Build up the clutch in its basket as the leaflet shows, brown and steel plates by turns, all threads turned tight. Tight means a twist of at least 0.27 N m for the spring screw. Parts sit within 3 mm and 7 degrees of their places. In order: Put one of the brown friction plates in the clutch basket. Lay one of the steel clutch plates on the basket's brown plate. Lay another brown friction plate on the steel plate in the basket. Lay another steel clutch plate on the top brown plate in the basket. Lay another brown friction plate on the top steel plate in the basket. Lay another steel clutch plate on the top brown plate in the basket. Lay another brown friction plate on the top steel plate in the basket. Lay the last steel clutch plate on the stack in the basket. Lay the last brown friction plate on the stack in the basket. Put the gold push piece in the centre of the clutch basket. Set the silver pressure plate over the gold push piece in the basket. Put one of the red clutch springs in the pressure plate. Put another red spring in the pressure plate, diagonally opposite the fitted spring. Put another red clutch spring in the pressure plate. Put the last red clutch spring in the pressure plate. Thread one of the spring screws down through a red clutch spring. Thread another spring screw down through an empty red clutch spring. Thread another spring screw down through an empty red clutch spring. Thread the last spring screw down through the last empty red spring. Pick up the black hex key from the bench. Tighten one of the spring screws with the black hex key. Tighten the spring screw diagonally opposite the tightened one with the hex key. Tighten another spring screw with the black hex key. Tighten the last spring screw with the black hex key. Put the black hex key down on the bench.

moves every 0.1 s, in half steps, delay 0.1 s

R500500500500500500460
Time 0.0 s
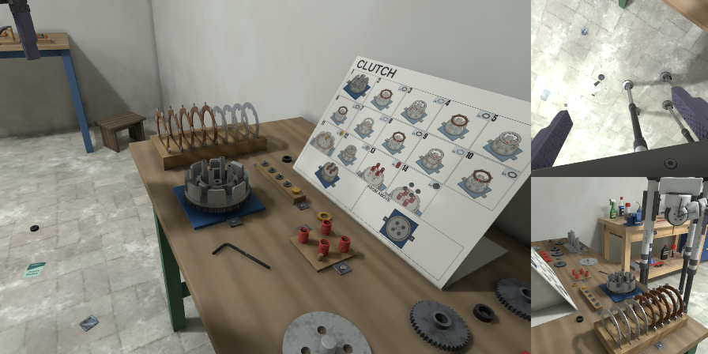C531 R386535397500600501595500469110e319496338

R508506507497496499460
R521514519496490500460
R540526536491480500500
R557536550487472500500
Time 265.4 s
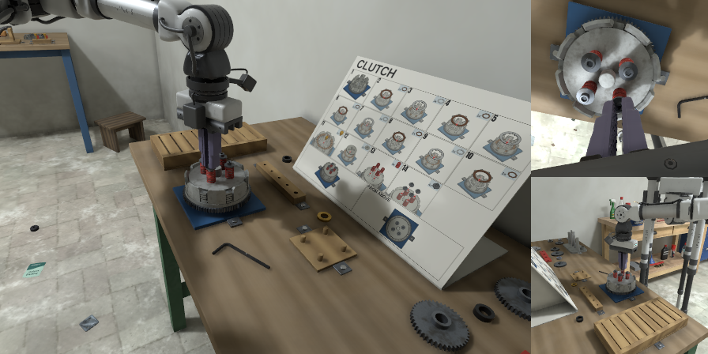C531 R477576379500600500569500428008e392509410

R501500502500618500500
R501500502500618500500e501512502
R501500502500618500500
R501500502500618500500e501512502
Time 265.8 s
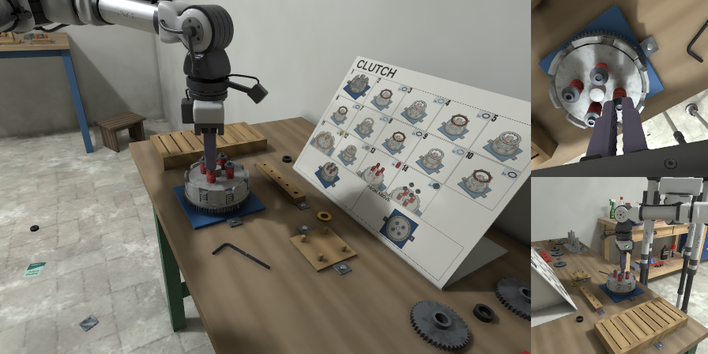C531 R477576379500600500495500400008e392512411

R501500502500618500500
R501500502500616500500e496510502
R501500502500616500500
R501502502500618500500e496510502
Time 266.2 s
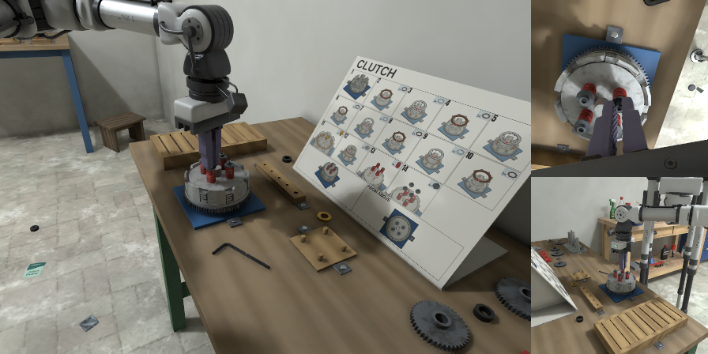C531 R477576379500600501425500434008e392515411

R501502502500618500500
R501502502500618500500e496510502
R501502502500618500500
R501502502500618500500e498510501
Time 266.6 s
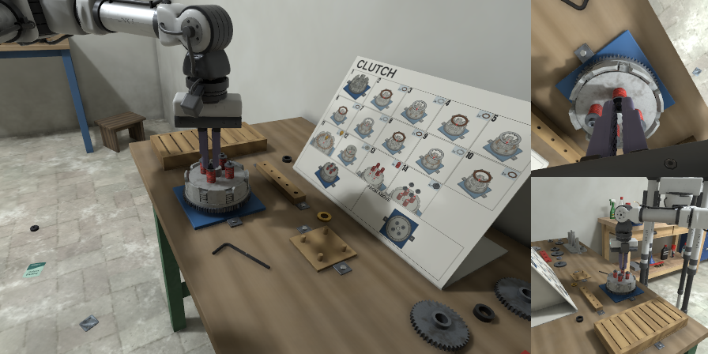C531 R477576379501600501400501509008e392517411

R501502502500618500500
R501502502498618501500e498506501
R501502502498618501500
R501502502500618500500
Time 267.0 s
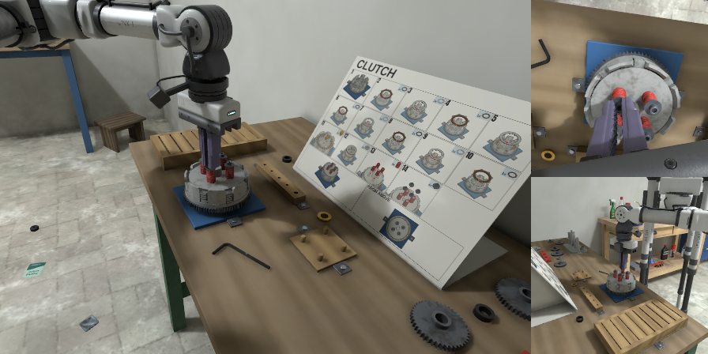C531 R477576379501600500438500579008e391519411

R501502502500618500500e498508501
R501502502500610500500
R501502502500572500500
R501502502500532500500
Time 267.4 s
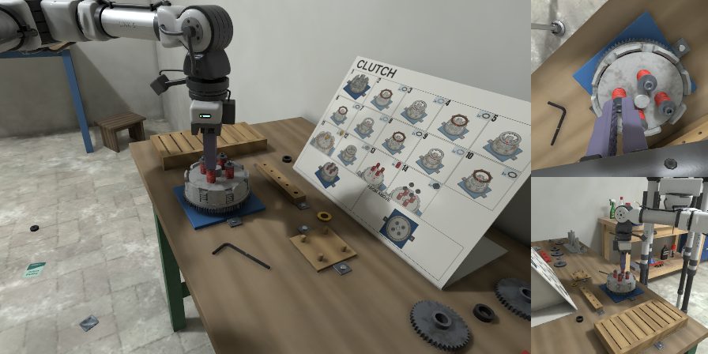C531 R477576379500600500511500599008e392521412

hold
hold
R500500500500500500500
hold
hold
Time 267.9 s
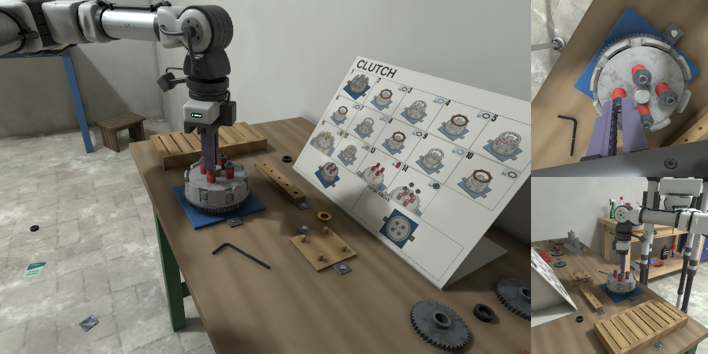C531 R477576379501600500518500598008e392522412

hold
R500500500500500500510
R500500500500500500507
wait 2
R500500500500496500500
R500502500500460500500
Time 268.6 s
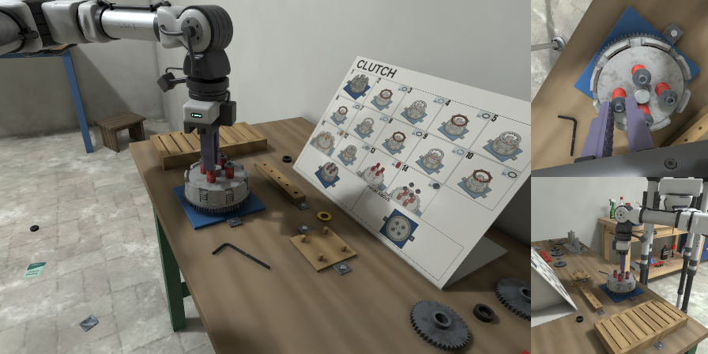C531 R477576379501600500518500598015e392521412

R501502502500418500500
R501502502500390500500e496488500
R500500500502382499500
R500498500502382499500
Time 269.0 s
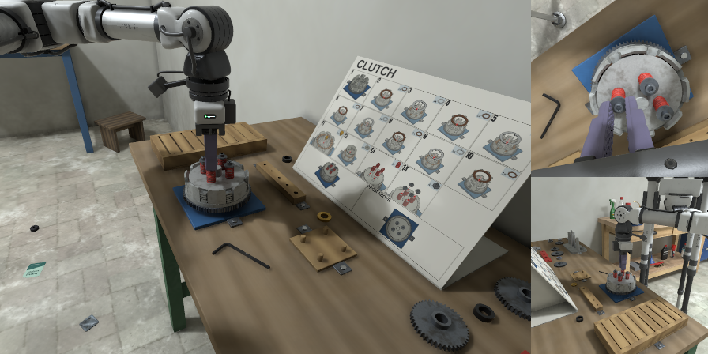C531 R477577379501600500463500593015e391520411

R500500500500382500500e502490499
R500500500500382500500
R500500500500380500500e497482499
R500500500500380500500
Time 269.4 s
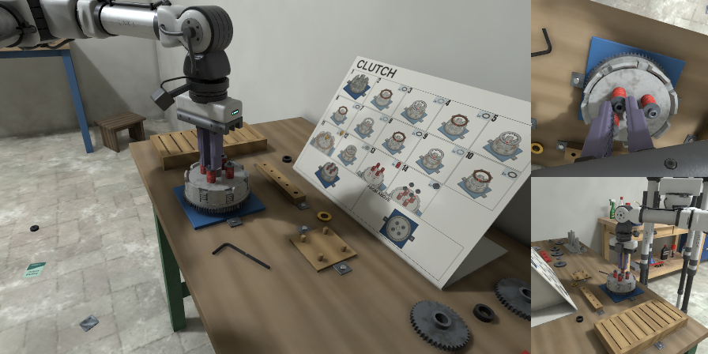C531 R477576379501600501407500536015e391518411

R498500501500380500500
R500500500500382500500e504488498
R500500500500382500500
R500500500500382500500e501480497
